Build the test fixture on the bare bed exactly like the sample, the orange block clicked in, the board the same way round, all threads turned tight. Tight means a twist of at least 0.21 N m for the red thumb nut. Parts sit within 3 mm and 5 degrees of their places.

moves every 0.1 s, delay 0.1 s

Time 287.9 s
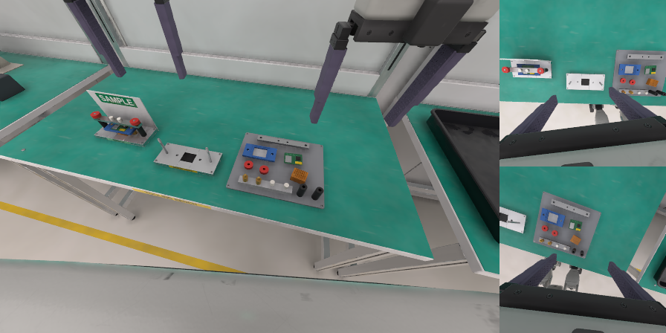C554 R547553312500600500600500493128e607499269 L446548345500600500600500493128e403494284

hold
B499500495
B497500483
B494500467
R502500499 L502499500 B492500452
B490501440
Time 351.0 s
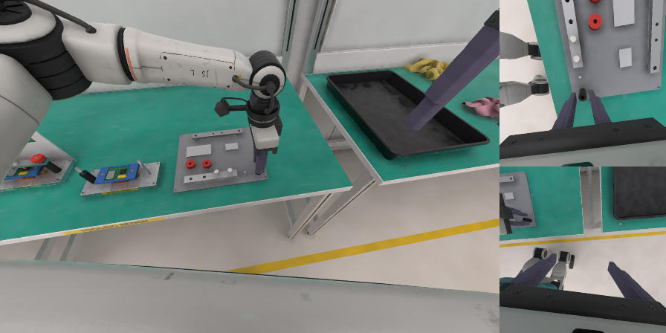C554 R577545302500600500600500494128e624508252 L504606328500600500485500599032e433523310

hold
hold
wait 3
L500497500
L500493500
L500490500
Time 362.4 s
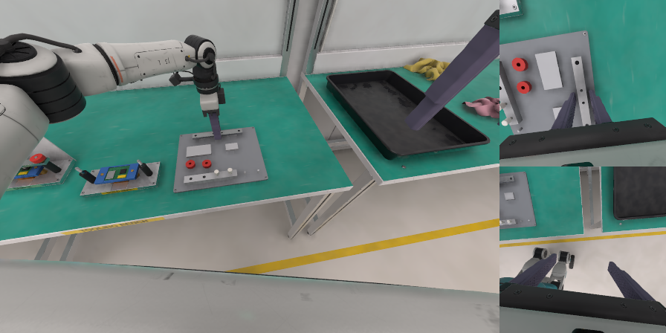C554 R577545302500600500600500494128e624508252 L468612370500600500484500599034e423533310

hold
hold
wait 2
L497494498
L492487494
L481482487
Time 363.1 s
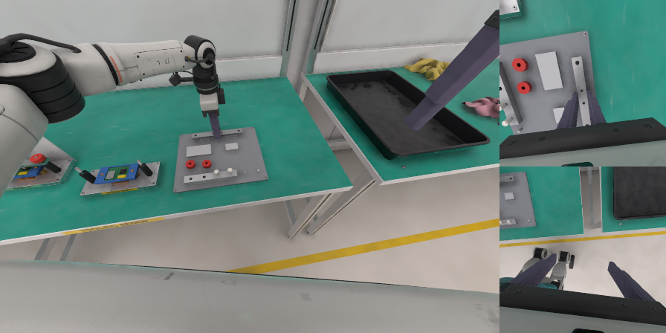C554 R577545302500600500600500494128e624508252 L467611369500600500484500599021e422532310

L471481480e464481488
L464482475e458482483
L461483473e456488479
L460485472
L459486472
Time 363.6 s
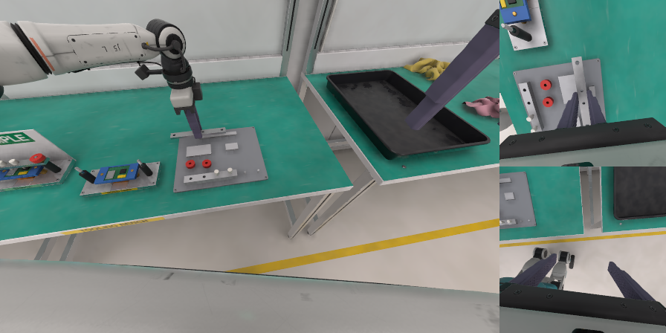C554 R577545302500600500600500494128e624508252 L452601359501600501484499599021e402524302

L459488471
L459488471
L459489472
L459490472
L459491472
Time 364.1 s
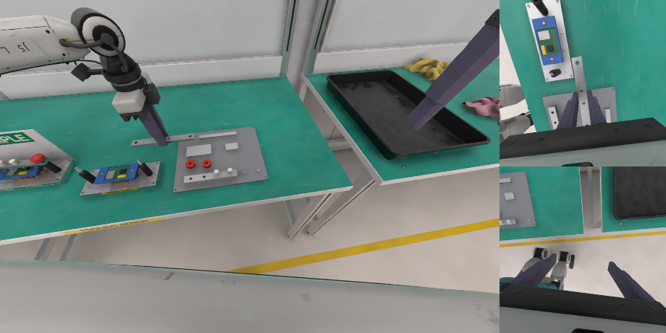C554 R577545302500600500600500494128e624508252 L430595343501600501484499599021e380523285

L459491471
L459493472
L461495473
L466498477
L474502482
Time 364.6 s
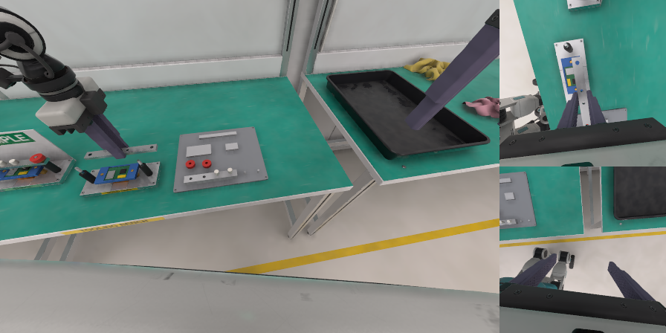C554 R577545302500600500600500494128e624508252 L407591328501600501484499599021e366528265

L484506489
L493508495
L498506498
hold
hold
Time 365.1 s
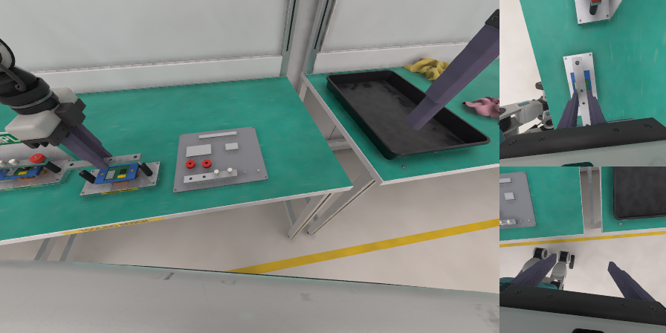C554 R577545302500600500600500494128e624508252 L399593323501600500484500599021e363531257

hold
L500501500
L500502500
L500503500
L500504500
L500505500
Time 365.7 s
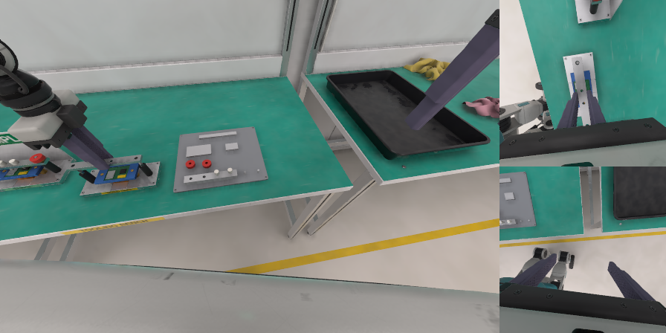C554 R577545302500600500600500494128e624508252 L399595323501600500484500599021e363531257

L500505501
L500505501
L500505500
L500505500
L500505500
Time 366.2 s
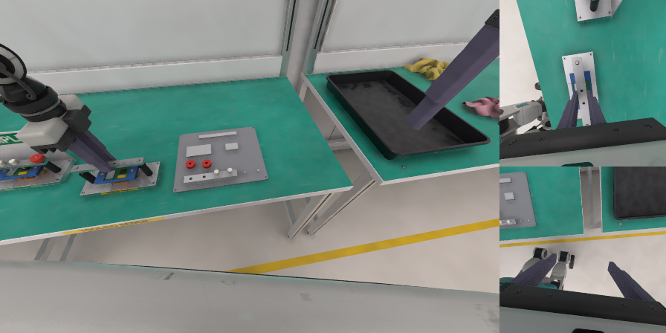C554 R577545302500600500600500494128e624508252 L399598323500600500484500599021e363532257

L500505500
L500504500
L500504500
L500505500
L500504500
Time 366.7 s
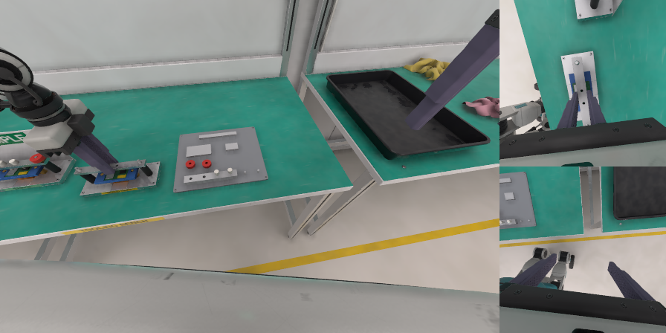C554 R577545302500600500600500494128e624508252 L399600323501600500484500599021e363532257

L500502500
hold
hold
L500501500500500500510
L500501500500500500509
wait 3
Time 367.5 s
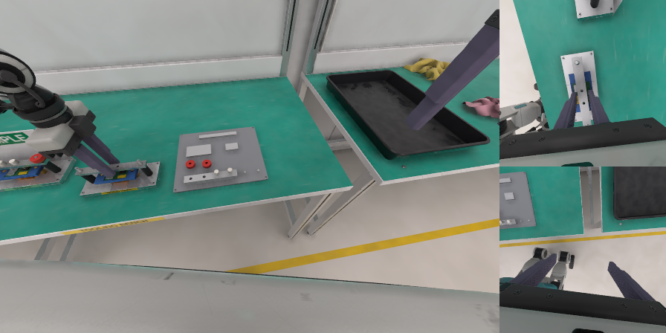C554 R577545302500600500600500494128e624508252 L399601323501600500484500599031e363533257

hold
L501496500e500496499
L503488500e501495502
L513481500e503493507
L528480500e505490513
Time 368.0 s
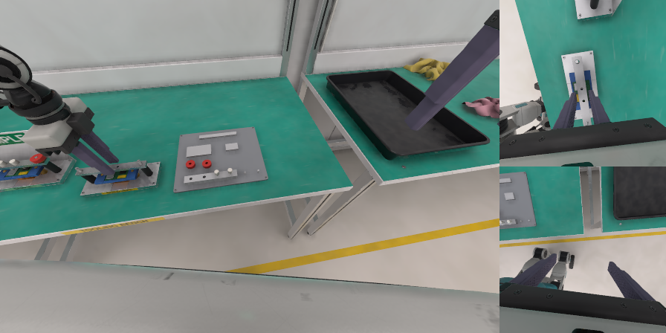C554 R577545302500600500600500494128e624508252 L401598323501600500484500599030e363532257

L540483501500500500496e509487521
L548489501
L551495500
L552499500
L553502500
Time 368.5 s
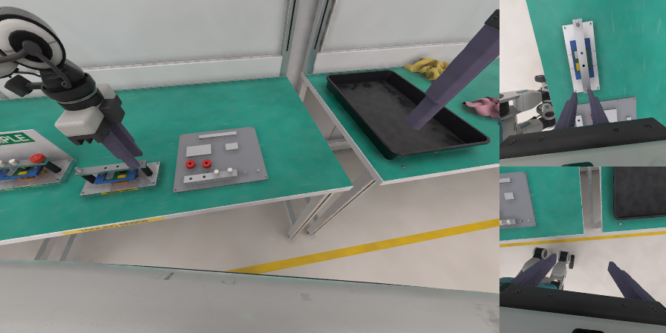C554 R577545302500600500600500494128e624508252 L424591323500600500484500599026e369525269

L552504501e527486534
L552506501e529488533
L552507501e532493533
L551510501e534497532
L549511501e536496529
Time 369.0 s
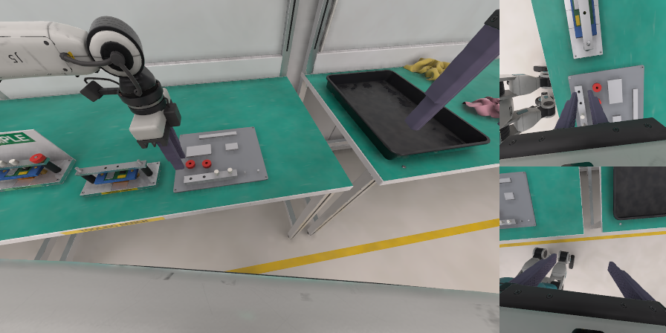C554 R577545302500600500600500494128e624508252 L453594323500600500484500599026e384519288

L544513500e534500525
L537513501
L526513501
L513512500
L504509500500501500500
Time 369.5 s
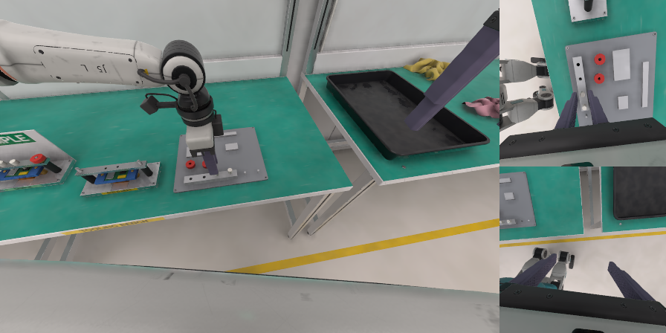C554 R577546302500600500600500494128e624508252 L472602323500600500484500599026e401520301

L501504500
hold
hold
hold
L500505500
L500510500
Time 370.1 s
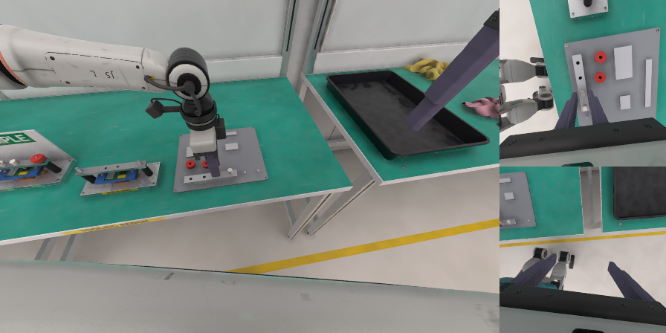C554 R577545302500600500600500494128e624508252 L473603323500600500485500599026e402521302

L500509500
L500505500500500500484
L500503500
L500502500
hold
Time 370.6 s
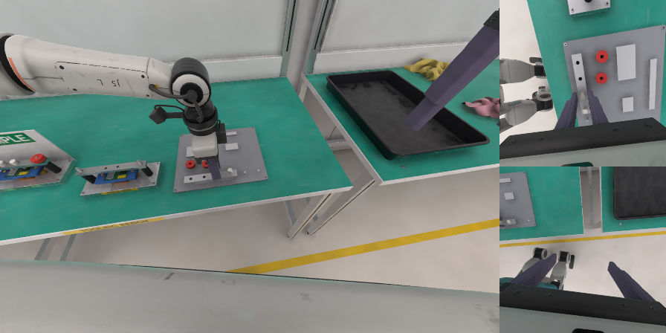C554 R577545302500600500600500494128e624508252 L473607323500600500485500599026e403523302

hold
L500500500500500500496
hold
L500500500500500500496
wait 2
L500496500
L500492500
L500488500
